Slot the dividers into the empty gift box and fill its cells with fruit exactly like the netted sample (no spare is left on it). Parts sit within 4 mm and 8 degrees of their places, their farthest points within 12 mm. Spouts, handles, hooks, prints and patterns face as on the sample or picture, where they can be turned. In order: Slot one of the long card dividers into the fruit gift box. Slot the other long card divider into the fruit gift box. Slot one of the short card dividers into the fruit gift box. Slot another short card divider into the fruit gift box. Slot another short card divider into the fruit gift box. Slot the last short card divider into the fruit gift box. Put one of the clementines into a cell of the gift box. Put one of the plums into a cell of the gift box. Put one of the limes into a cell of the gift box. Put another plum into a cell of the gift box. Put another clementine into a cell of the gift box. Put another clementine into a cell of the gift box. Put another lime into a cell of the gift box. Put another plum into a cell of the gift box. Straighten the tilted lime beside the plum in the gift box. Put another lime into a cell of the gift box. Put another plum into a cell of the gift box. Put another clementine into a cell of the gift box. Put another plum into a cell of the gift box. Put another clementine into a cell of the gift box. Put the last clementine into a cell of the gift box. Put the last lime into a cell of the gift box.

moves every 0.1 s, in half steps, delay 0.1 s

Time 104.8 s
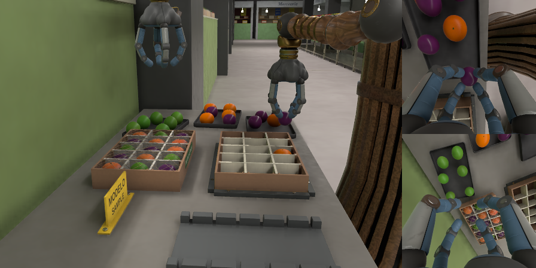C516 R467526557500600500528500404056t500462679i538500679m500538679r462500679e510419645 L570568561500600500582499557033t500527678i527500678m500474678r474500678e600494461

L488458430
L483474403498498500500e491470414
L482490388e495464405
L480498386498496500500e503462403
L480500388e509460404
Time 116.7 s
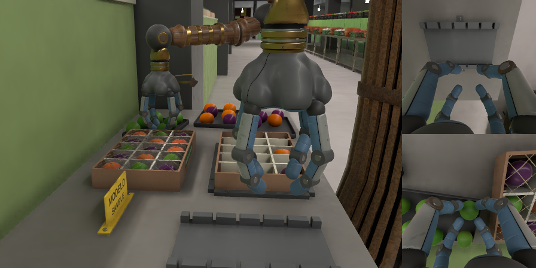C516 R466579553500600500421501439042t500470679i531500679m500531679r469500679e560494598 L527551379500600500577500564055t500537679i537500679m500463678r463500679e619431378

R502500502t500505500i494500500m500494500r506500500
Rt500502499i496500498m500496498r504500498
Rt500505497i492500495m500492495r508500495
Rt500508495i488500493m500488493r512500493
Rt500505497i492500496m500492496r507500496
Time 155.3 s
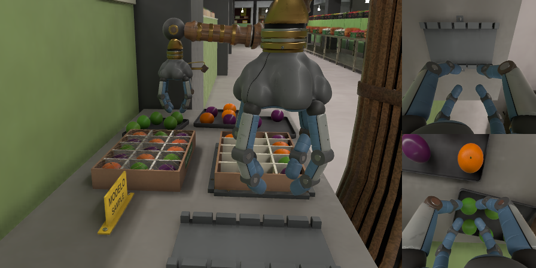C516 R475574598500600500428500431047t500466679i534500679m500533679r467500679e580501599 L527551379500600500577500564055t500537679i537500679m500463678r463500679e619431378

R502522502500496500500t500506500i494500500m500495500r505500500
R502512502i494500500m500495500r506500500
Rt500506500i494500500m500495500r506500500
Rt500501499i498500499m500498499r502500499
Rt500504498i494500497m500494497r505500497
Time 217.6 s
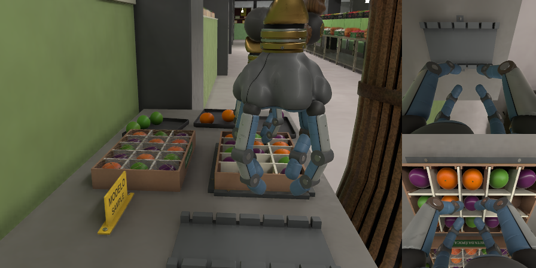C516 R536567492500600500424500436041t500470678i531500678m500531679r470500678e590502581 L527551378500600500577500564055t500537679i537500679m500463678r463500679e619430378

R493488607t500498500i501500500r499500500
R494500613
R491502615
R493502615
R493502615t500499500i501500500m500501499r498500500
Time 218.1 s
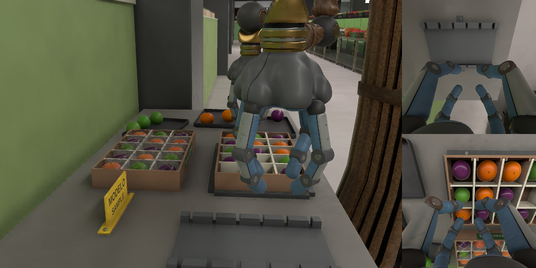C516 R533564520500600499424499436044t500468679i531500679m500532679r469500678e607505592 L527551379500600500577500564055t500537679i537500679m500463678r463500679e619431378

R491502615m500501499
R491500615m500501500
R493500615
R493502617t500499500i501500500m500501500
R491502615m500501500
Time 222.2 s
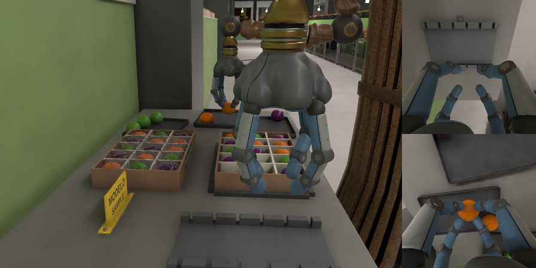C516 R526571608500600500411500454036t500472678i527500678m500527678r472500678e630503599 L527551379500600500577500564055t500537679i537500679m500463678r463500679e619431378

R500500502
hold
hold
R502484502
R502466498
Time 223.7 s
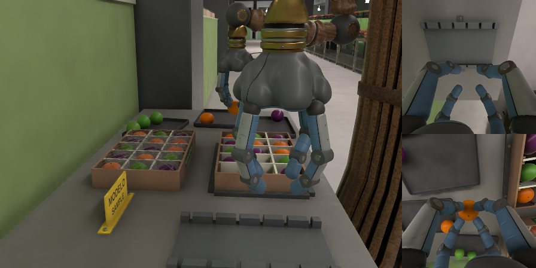C516 R529562564500600501415500448036t500472678i527500678m500527678r472500678e627503599 L527551379501600500577500564055t500537679i537500679m500463678r463500679e619431378

R506498397498496500500
R507498395498494500500
R509500396498494500500
R508500398
R506498397498496500500
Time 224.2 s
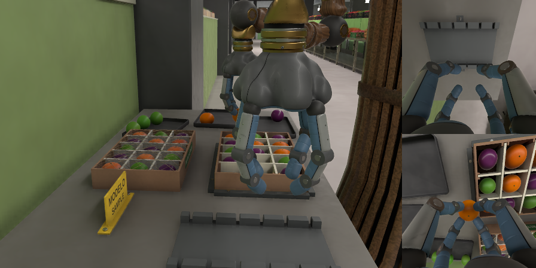C516 R531562535500600501417501444036t500472678i527500678m500527678r472500678e616504596 L527551379501600500577500564055t500537679i537500679m500463678r463500679e619431378

R506496397498494500500
R509498396498494500500
R509498396496494501500
R506498397
R506498397498496500500
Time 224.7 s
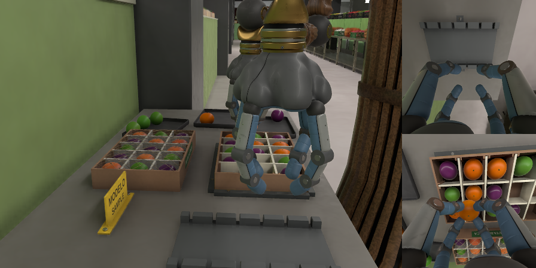C516 R533562506500600501420500440036t500472678i527500678m500527678r472500678e599504588 L527551378501600500577500564055t500537679i537500679m500463678r463500679e619431378

R507496395498494500500
R507496395496494499500
R506498399496496499500
R506500407496496499500
R504510438
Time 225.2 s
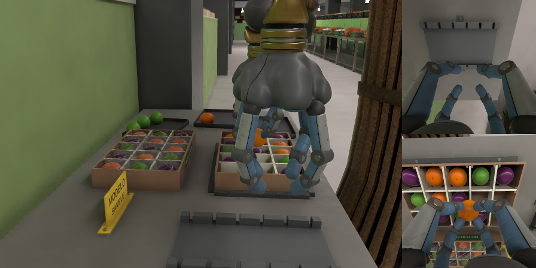C516 R535562477500600501422501437036t500472678i527500678m500527678r472500678e581499573 L527551378501600500577500564055t500537679i537500679m500463678r463500679e619430378

R502518470
R501514494
R500504502498498500500
hold
hold
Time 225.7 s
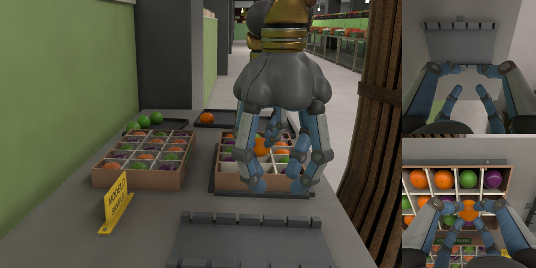C516 R535565471500600501423501436036t500472678i527500678m500527678r472500678e576496567 L527551379500600500577500564055t500537679i537500679m500463678r463500679e619430378

R500512502
R500528502t500507497i491501496r510501496
R499536504
R501532504
R502522502
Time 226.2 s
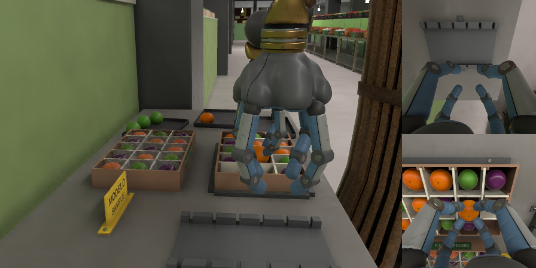C516 R534572471501600501423501436036t500472678i527500678m500527678r472501678e576496566 L527551378500600500577500564055t500537679i537500679m500463678r463500679e619430378

R502512502t500505498i493501497m499492497r507500497
Rt500502499i498500499m500497499r503500499
Rt500499500i501500500m500501500r499500500
Rt500499500i501500500r499500500
Rt500498500i502500500m500502500r498500500
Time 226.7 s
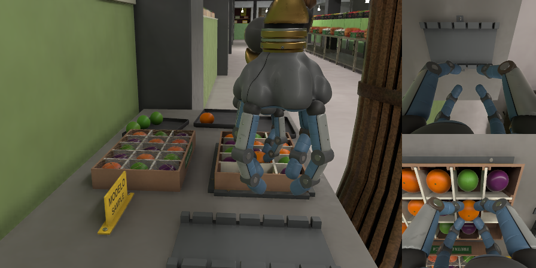C516 R535574471500600500423501436038t500471678i528500678m500528679r471501679e576496566 L527551378500600500577500564055t500537679i537500679m500463678r463500679e619430378

Rt500497500i504500500m500504500r497500500
Rt500497500i504500500m500504500
Rt500497500i503500500m500503500r497499500
Rt500498501
hold
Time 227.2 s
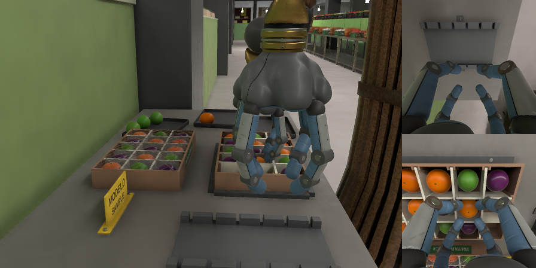C516 R535574471500600500423501436045t500467678i532500678m500532678r467500678e576496566 L527551379500600500577500564055t500537679i537500679m500463678r463500679e619430378

Ri501500500m500501500
hold
hold
R502482502
R501464506
R494450527
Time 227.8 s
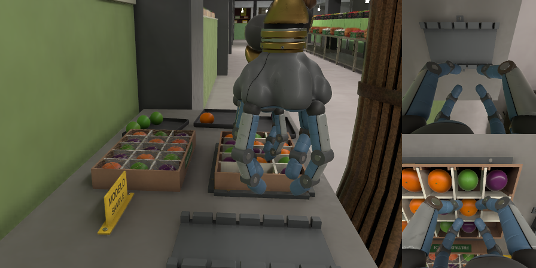C516 R534572470500600500423500436047t500467679i533500678m500533679r467500678e576496566 L527551379500600500577500564055t500537679i537500679m500463678r463500679e619430378

R489446553
R484464580
R480488602
R478500610
R478502610t500499500i501500500m500501500
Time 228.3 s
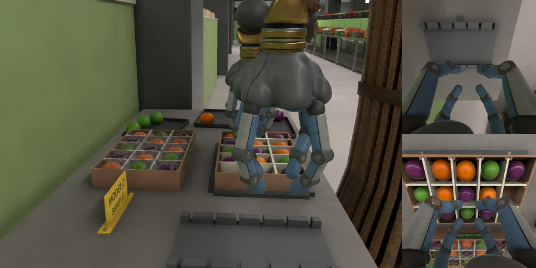C516 R530563489500600499423500436047t500467679i533500678m500533679r467500678e583500577 L527551379500600500577500564055t500537679i537500679m500463678r463500679e619430378

R476502609
R476504609
R476502609
R478502610
R478502610
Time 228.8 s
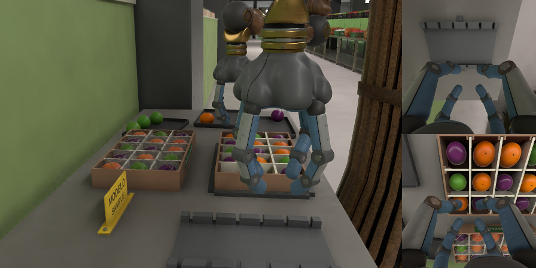C516 R523563518500600499423500436049t500466679i534500678m500534679r467500678e598504589 L527551378500600500577500564055t500537679i537500679m500463678r463500679e619431378

R476502609r499500500
R476502609
R476502609
R478502610
R476502609
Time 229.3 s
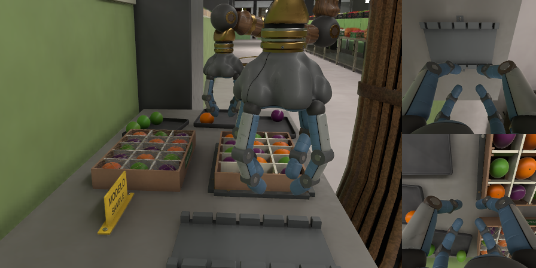C516 R516564547500600499423500436049t500466679i534500678m500534679r466500678e608505594 L527551379500600500577500564055t500537679i537500679m500463678r463500679e619431378

R476502609
R476500607t500499500i501500500m500501500r499500500
R476500607
R476502607
R477502605
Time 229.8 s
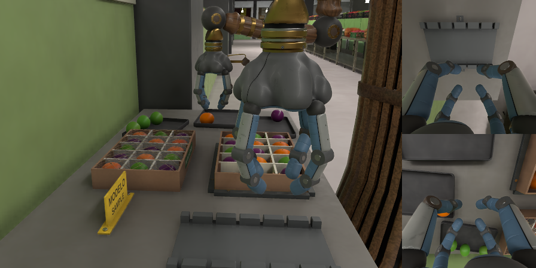C516 R509564576500600500423500436050t500465679i535500678m500535679r465500678e611505596 L527551379500600500577500564055t500537679i537500679m500463678r463500679e619431378

R480500598
R485498575
R490500549
R497500524
R500500508
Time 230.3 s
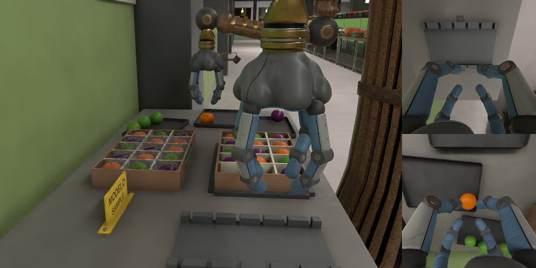C516 R504565596500600500423500436051t500465679i535500678m500535679r465500679e608505597 L527551379500600500577500564055t500537679i537500679m500463678r463500679e619431378

hold
hold
R502510502500504500500
R502524502500510500500
R500542500500518502500
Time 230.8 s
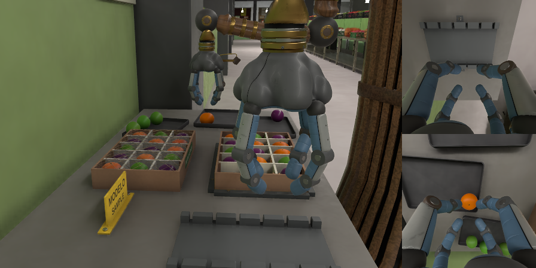C516 R504566596501600500422501437051t500465679i535500678m500535679r465500679e608505597 L527551379500600500577500564055t500537679i537500679m500463678r463500679e619431378

R500552500500524502500
R502548500500522500500
R502536502500518500500t500503500i498500500m500498500r502500500
R502522502t500505500i493500500m500496500r508500500
R502510502t500505500i494500500m500496500r509500500
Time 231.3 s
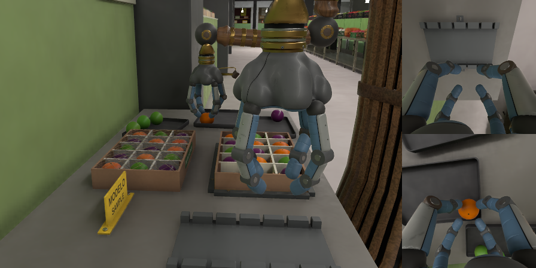C516 R504578596501600500412501453049t500466679i534500678m500534679r466500679e608505597 L527551379500600500577500564055t500537679i537500679m500463678r463500679e619431378

Rt500505500m500495500r505500500
R502500502t500505500i495500500m500495500r500501500
Rt500501500i500499500m500495500r499500500
Rt500502499i498500499m500498499r504500499
Rt500505497i494500497m500494497r509499496
Rt500507497i491500496m500493496r510500496
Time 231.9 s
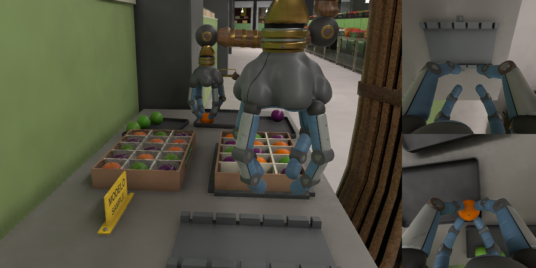C516 R504579596500600500412501453039t500471679i529500679m500529679r471500679e608505597 L527551379500600500577500564055t500537679i537500679m500463678r463500679e619431378

hold
R502498502
R502492502m500493497
R502482502r508499497
R502468502
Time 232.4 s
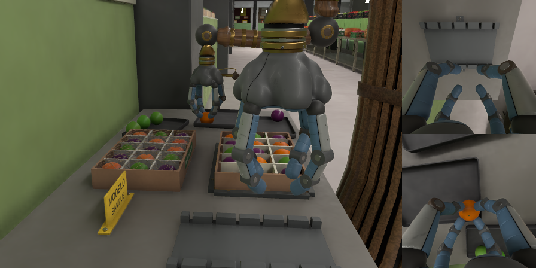C516 R504577596500600500412500453037t500472679i528500678m500528678r472501678e608505597 L527551379500600500577500564055t500537679i537500679m500463678r463500679e619431378

R502458500
R500470502t500507497i491500496m500492496r509499496
R502490502500502500500i490500495m500491495r510499495
Rt500508496i489500495m500490495r511499495
R502500502
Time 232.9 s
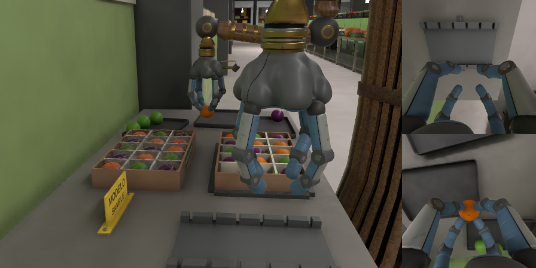C516 R504571596500600501412500453036t500472679i528500678m500528678r473500678e608505597 L527551379500600500577500564055t500537679i537500679m500463678r463500679e619431378

hold
hold
R502482502
R501464496
R504456470498498500500
R506456440498496500500
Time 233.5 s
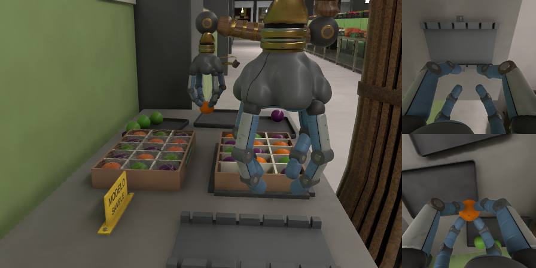C516 R504566594500600500412500453036t500473679i528500678m500528678r473500678e608505597 L527551379500600500577500564055t500537679i537500679m500463678r463500679e619431378

R507472414500496500500
R508490398500496500500
R509498394500496500500
R511500394500494500500
R511500394498494500500
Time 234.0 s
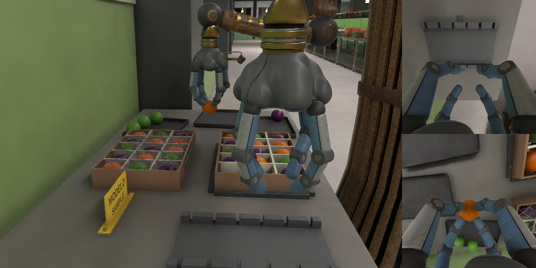C516 R506562568500600501413500450036t500473679i528500678m500528678r473500678e607505595 L527551378500600500577500564055t500537679i537500679m500463678r463500679e619431378

R509498394498496500500
R509498396498496500500
R509498394498494500500
R511498394
R511498394498496502500
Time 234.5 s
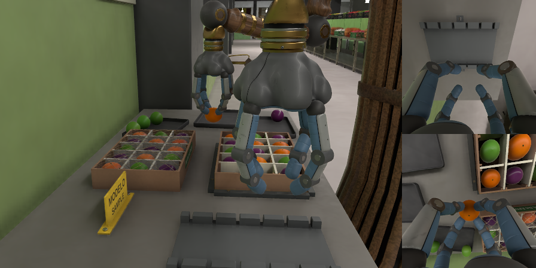C516 R509562539500600501416501446036t500473679i528500678m500528678r473500678e599504592 L527551379501600500577500564055t500537679i537500679m500463678r463500679e619431378

R509498394498494502500
R509498394
R509498396496496499500e439484469
R511498396496494499500
R508498398498494500500
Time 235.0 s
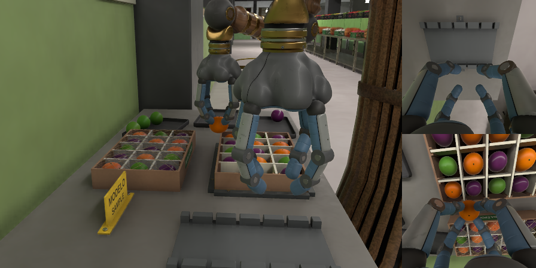C516 R512562509500600501418501443036t500473679i528500678m500528678r473500678e586502584 L527551378500600500577500564055t500537679i537500679m500463678r463500679e619430378

R511498392
R509496394498496502500
R509496394498494502500
R509496394496494499500
R509496396496496499500
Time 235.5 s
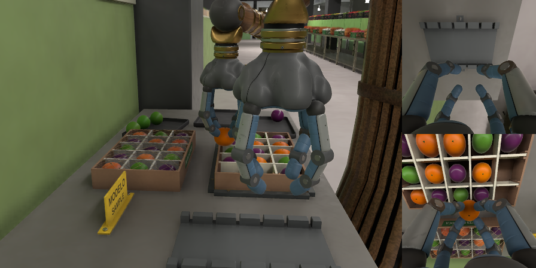C516 R514562479500600502421501439036t500473679i528500678m500528678r473500678e571495570 L527551378501600500577500564055t500537679i537500679m500463678r463500679e619430378

R508496398496496499500
R507498404498496500500
R505510434498496502500t501508496i489499495m500491496
R504518468
R501514494
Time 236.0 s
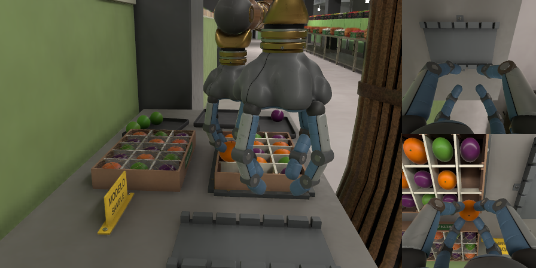C516 R517564456500600502423501436036t500473679i528500678m500528678r473501678e561483550 L527551378501600500577500564055t500537679i537500679m500463678r463500679e619430378

R500502502496500499500
Rt501507497i491500496m500493497r509498496
Rt501505497i492500496m499495498r507498497
R500500502t501505497
R499512504t501506497
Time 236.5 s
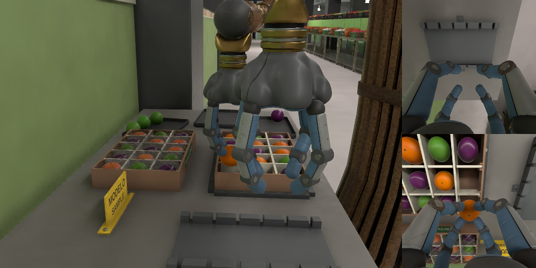C516 R516565455500600500423500436037t500472678i528500678m500528678r472500678e562483549 L527551379500600500577500564055t500537679i537500679m500463678r463500679e619430378

R501524506t501506498i492499497m500495498r507499497
R501532504
R501530504t501507497i491499496m501493497r508499496
R502520502i490499496m501492497r510499496
R502512502t501506497i492499496m500494497r508499496
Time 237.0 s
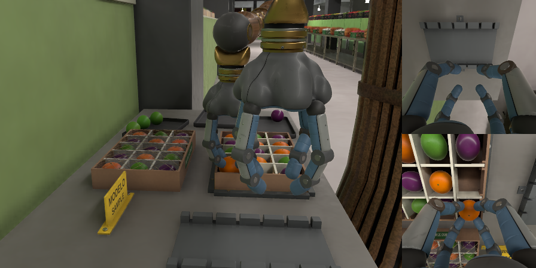C516 R516573455500600500423501436037t500472679i528500678m500528678r472500678e562482548 L527551379500600500577500564055t500537679i537500679m500463678r463500679e619430378

Rt500502499i497500499m500498499r502500499
Rt500499500i501500500m500501500r499500500
Rt500498500i501500500m500502500r498500500
Rt500498500i502500500m500502500r498500500
Rt500496500i504500500m500504500r496500500
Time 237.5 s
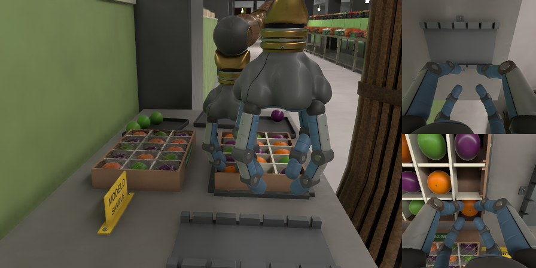C516 R516574455500600500423500436039t500471679i529500678m500530678r471500678e562482548 L527551379500600500577500564055t500537679i537500679m500463678r463500679e619430378

Rt500496500r496500500
hold
hold
Rm500501500
Rm500500501
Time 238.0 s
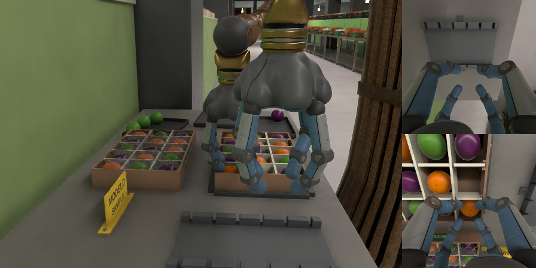C516 R516574455500600500423500436047t500466679i533500678m500533678r467500678e562482548 L527551378500600500577500564055t500537679i537500679m500463678r463500679e619430378

hold
hold
hold
Ri501500501
hold
R501484504
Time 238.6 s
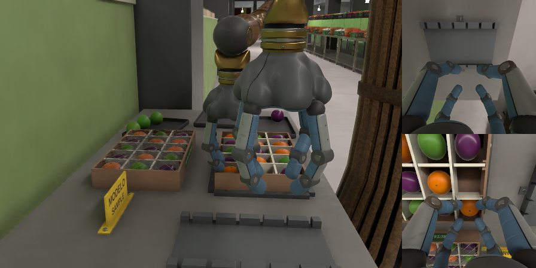C516 R516574455500600500423500436047t500466679i533500678m500533679r467500679e562482548 L527551379500600500577500564055t500537679i537500679m500463678r463500679e619430378

R501468506
R490452520
R476444540
R457458563
R445484583
